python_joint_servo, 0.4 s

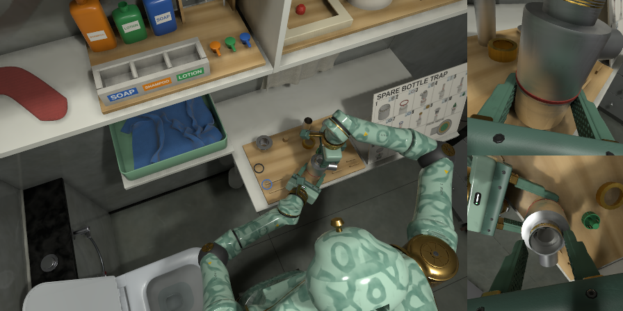R joints 89 49 -72 112 -139 128 125, 470 -229 959, 0 -1 -100, 94 -34 0, 44. L joints 53 2 -85 87 -11 -35 -106, 468 -226 845, 55 -80 -24, -83 -57 -1, 61. Torso joints 268. Base. Camera 163 198 1898, 41 -14 -90, -35 -94 -1
right.servo_j([1.559, 0.859, -1.258, 1.951, -2.428, 2.229, 2.184])
right.gripper.move(0.044)
left.servo_j([0.920, 0.037, -1.478, 1.524, -0.184, -0.615, -1.853])
left.gripper.move(0.061)
torso.move(0.268)
base.move(0.000, 0.000, 0.000)

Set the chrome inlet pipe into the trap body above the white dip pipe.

right.servo_j([1.572, 0.852, -1.263, 1.923, -2.425, 2.231, 2.164])
left.servo_j([0.919, 0.037, -1.477, 1.524, -0.190, -0.614, -1.853])
left.gripper.move(0.052)
